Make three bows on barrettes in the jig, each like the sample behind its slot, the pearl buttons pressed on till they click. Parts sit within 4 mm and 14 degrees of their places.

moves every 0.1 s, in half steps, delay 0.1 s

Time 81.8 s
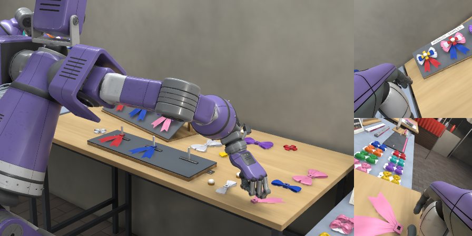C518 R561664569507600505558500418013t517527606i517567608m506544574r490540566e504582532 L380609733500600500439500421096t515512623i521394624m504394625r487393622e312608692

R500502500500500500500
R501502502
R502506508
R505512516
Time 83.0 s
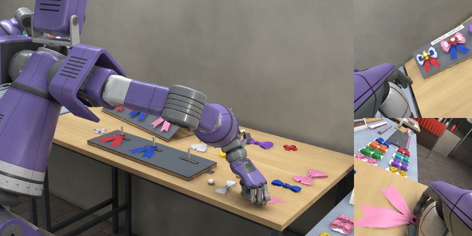C518 R563672573507600505557500418013t517527606i517567608m506544574r490540566e508588537 L380609733500600500439500421096t515512623i521394624m504394625r487393622e312608692

hold
Rt500502500i500497500
Rt500504500i500495500
Rt500504500
Rt500504500i500495500
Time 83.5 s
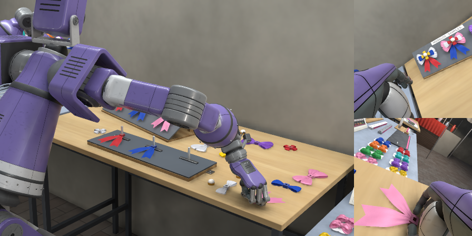C518 R563672573507600505558500418008t517530606i518563608m506543574r490540566e508588537 L380609733500600500439500421096t515512623i521394624m504394625r487393622e312608692

Ri500495500
Ri501495500
Rt500498500i500499499
Rm500500499
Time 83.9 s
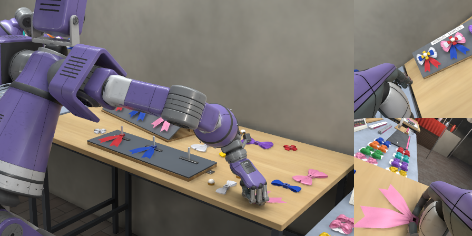C518 R563672573507600505557500418005t517531607i518560609m506543574r490540566e508588537 L380609733500600500439500421096t515512623i521394624m504394625r487393622e312608692

Rr500500499
Rt500501500i500498500
Rm500500499
hold
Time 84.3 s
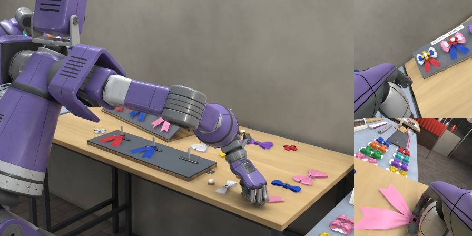C518 R563672573507600505558500418006t517531607i518560608m506543573r490540565e508588537 L380609733500600500439500421096t515512623i521394624m504394625r487393622e312608692

hold
hold
R500488500500498500500i500499499
R498472501500496500500
